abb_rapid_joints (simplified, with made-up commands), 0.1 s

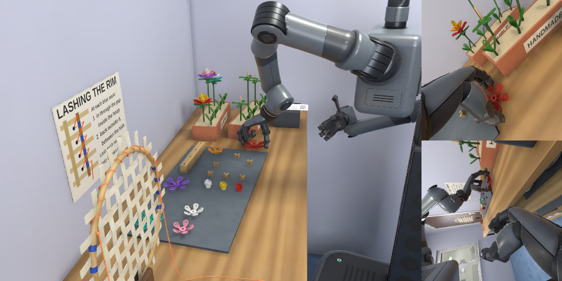R joints -43 15 -10 111 -75 83 -160, 218 -57 941, -34 83 44, 64 55 -53, 50, tips 17 13 124, 27 79 125, 6 80 125, -16 80 121. L joints 109 52 -126 121 -138 47 -68, 468 109 886, 0 0 -100, -100 7 0, 74, tips 16 -3 124, 28 -93 125, 6 -94 124, -13 -41 59. Torso joints 682. Base. Camera -25 1328 1491, 45 -79 -41, -88 -47 -5
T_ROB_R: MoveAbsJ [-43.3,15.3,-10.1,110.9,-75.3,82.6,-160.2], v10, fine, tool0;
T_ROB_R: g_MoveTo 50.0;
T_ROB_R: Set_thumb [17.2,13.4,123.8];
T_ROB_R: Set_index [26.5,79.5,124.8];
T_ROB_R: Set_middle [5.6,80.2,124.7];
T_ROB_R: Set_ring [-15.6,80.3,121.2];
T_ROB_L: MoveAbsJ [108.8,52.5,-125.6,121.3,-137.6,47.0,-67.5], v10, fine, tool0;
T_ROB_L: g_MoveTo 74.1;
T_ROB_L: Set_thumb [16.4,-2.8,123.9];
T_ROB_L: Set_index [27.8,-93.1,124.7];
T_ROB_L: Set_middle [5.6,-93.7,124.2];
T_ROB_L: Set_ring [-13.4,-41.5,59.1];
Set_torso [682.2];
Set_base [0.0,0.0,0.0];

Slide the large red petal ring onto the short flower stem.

T_ROB_R: g_MoveTo 50.3;
T_ROB_R: Set_thumb [17.2,12.8,123.8];
T_ROB_R: Set_index [26.6,79.0,124.8];
T_ROB_R: Set_middle [5.6,80.7,124.7];
T_ROB_R: Set_ring [-15.9,79.8,121.1];
T_ROB_L: MoveAbsJ [112.4,54.3,-125.9,122.6,-133.4,46.6,-70.2], v150, fine, tool0;
T_ROB_L: g_MoveTo 59.2;
T_ROB_L: Set_thumb [16.6,-8.7,124.3];
T_ROB_L: Set_index [27.9,-91.0,124.9];
T_ROB_L: Set_middle [5.6,-91.3,124.2];
T_ROB_L: Set_ring [-13.3,-41.6,58.9];
